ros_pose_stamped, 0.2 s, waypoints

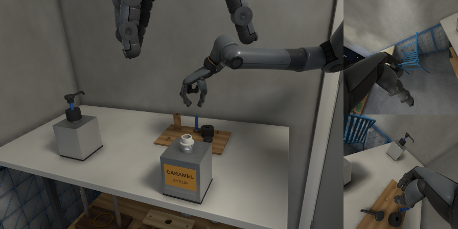R 458 -509 991, 2 -1 -100, 91 -42 3, 24, tips 17 26 124, 25 66 124, 6 67 125, -13 40 67. L 570 87 1291, 0 0 -100, -100 0 0, 96, tips 17 13 122, 29 -106 123, 6 -107 125, -18 -107 121. Base. Camera 620 357 1322, -8 -92 -39, -99 12 -6
right_pose: {position: {x: 0.4582, y: -0.5089, z: 0.9909}, orientation: {x: 0.842, y: 0.539, z: 0.007, w: 0.013}}
right_gripper: {position: 0.0238}
right_thumb: {thumb_x: 0.0169, thumb_y: 0.0262, thumb_z: 0.1238}
right_index: {index_x: 0.0253, index_y: 0.0663, index_z: 0.1243}
right_middle: {middle_x: 0.0056, middle_y: 0.0668, middle_z: 0.1249}
right_ring: {ring_x: -0.0131, ring_y: 0.0403, ring_z: 0.0669}
left_pose: {position: {x: 0.5704, y: 0.0867, z: 1.2914}, orientation: {x: 0.707, y: -0.707, z: 0.000, w: 0.000}}
left_gripper: {position: 0.0960}
left_thumb: {thumb_x: 0.0169, thumb_y: 0.0126, thumb_z: 0.1220}
left_index: {index_x: 0.0291, index_y: -0.1060, index_z: 0.1235}
left_middle: {middle_x: 0.0056, middle_y: -0.1069, middle_z: 0.1246}
left_ring: {ring_x: -0.0180, ring_y: -0.1070, ring_z: 0.1210}
base: {forward: 0.0000, left: 0.0000, turn_left: 0.000}

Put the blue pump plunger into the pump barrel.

right_pose: {position: {x: 0.4424, y: -0.5574, z: 0.9709}, orientation: {x: 0.843, y: 0.537, z: 0.015, w: 0.021}}
right_gripper: {position: 0.0233}
right_thumb: {thumb_x: 0.0170, thumb_y: 0.0262, thumb_z: 0.1237}
right_index: {index_x: 0.0251, index_y: 0.0664, index_z: 0.1243}
right_middle: {middle_x: 0.0056, middle_y: 0.0667, middle_z: 0.1249}
right_ring: {ring_x: -0.0134, ring_y: 0.0408, ring_z: 0.0653}
left_pose: {position: {x: 0.5702, y: 0.0862, z: 1.2910}, orientation: {x: 0.707, y: -0.707, z: 0.000, w: 0.000}}
base: {forward: 0.0002, left: 0.0000, turn_left: 0.000}
